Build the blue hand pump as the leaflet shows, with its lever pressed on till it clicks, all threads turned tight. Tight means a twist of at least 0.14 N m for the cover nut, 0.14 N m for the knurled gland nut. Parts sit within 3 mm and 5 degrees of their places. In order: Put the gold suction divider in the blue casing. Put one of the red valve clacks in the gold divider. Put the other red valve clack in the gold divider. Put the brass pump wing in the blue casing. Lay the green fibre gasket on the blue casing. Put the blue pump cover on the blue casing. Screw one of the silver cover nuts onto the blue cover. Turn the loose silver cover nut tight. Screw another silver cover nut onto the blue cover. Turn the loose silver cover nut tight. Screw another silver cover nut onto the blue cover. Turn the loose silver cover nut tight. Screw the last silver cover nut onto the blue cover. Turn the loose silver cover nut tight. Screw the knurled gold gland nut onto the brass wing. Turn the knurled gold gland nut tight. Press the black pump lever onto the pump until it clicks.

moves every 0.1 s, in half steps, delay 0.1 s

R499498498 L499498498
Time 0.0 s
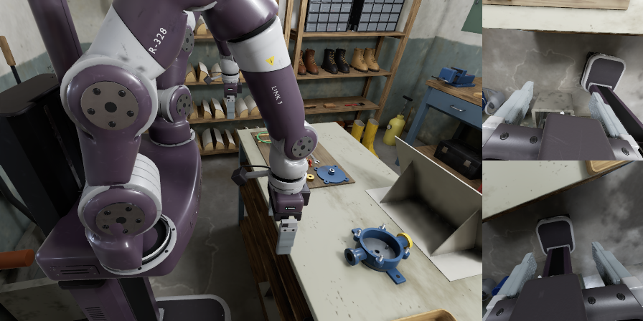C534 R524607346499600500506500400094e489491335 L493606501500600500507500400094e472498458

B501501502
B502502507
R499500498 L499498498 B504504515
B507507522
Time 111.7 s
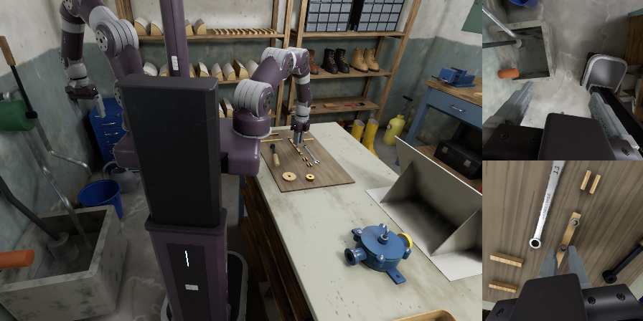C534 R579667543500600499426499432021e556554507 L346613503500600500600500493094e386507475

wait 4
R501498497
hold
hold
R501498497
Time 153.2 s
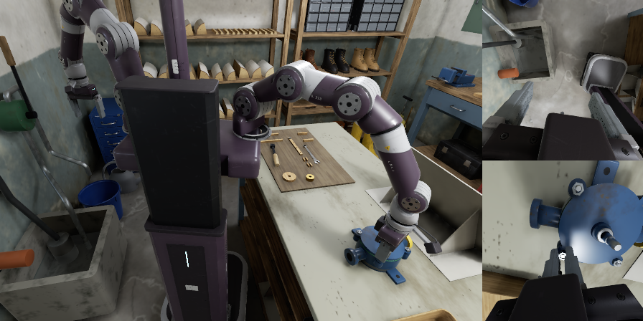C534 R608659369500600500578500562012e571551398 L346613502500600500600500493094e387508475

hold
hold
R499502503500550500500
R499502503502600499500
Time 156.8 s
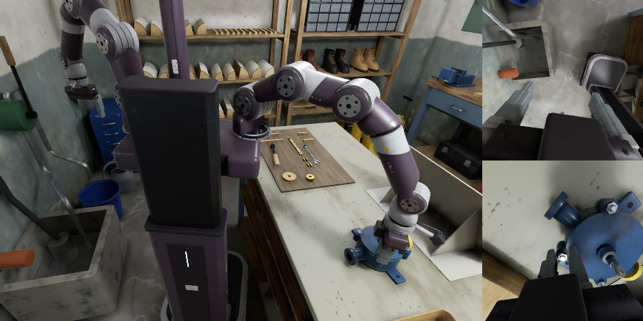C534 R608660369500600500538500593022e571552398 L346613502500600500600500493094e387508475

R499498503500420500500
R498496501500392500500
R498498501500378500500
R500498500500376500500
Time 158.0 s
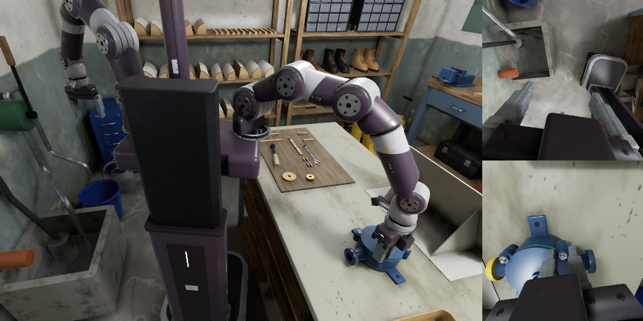C534 R608659369500600500413500451021e571551398 L346613502500600500600500493094e387508475

R500498500500376500500
R498496501498376501500
R498498501498376501500
R499498503499376503500
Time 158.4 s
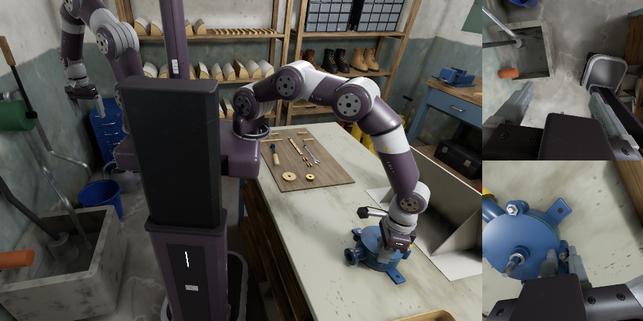C534 R608659369500600500484500401021e571551398 L346613502500600500600500493094e387508475

R501498502499376503500
R501498502500374500500
R498498501500374500500
R498498501498376501500
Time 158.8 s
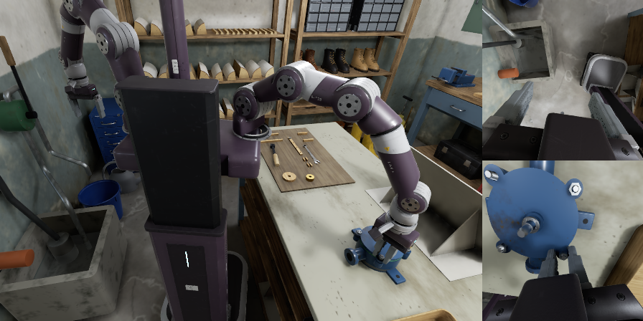C534 R608659369500600500568500426021e571551398 L346613502500600500600500493094e387508475

R498496501498376501500
R499496503500384500500
R501498502500426500500
R500498500500472500500
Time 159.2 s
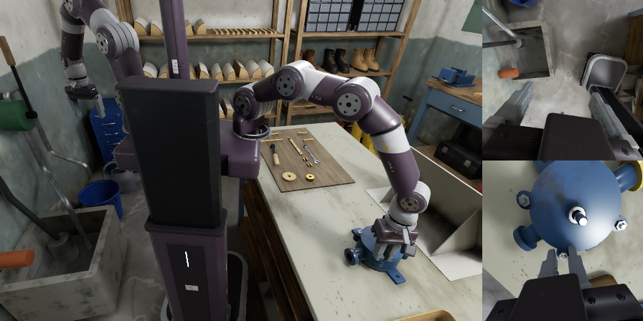C534 R608659369500600500600500501021e571551398 L346613502500600500600500493094e387508475

hold
hold
R499500503500550500479
R499500503500598500500
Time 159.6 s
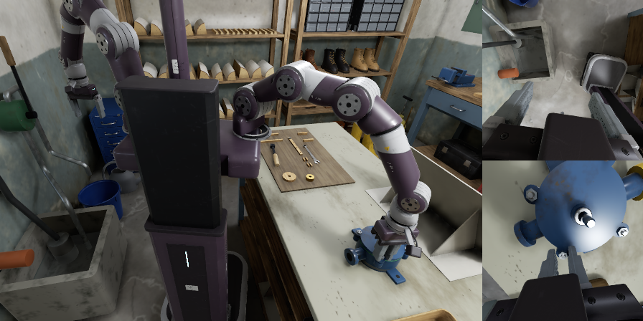C534 R608659369500600500600500503021e571551398 L346613502500600500600500493094e387508475

R499500503500618500500
R499500503499620498500
R499500503499622498500
R499500503500620500500
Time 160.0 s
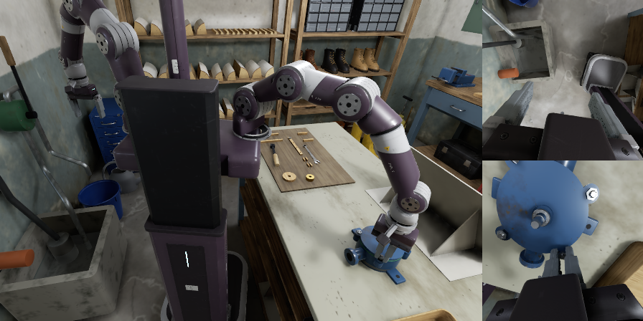C534 R608659369500600500568500427012e571551398 L346613502500600500600500493094e387508475

R499498503502620499500
R499498503502620499500
R499500503502620499500
R499500503500620500500
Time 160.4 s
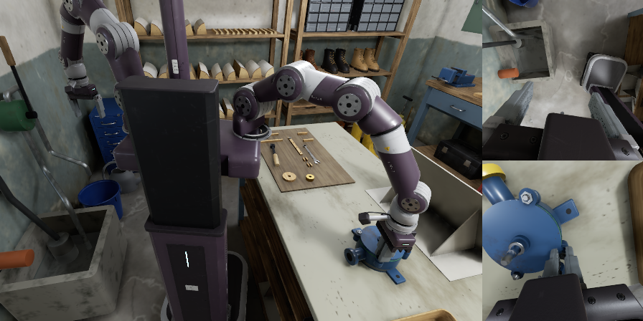C534 R608659369500600500489500401012e571551398 L346613502500600500600500493094e387508475

R499500503499622498500
R499500503499620498500
R499500503501620497500
R499500503501620497500
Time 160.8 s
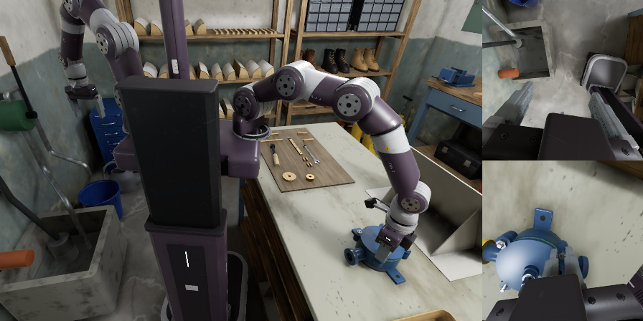C534 R608659368500600500417500445012e571551398 L346613502500600500600500493094e387508475

R499500503501622497500
R499500503502620499500
R500500504501620497500
R500500504501620497500
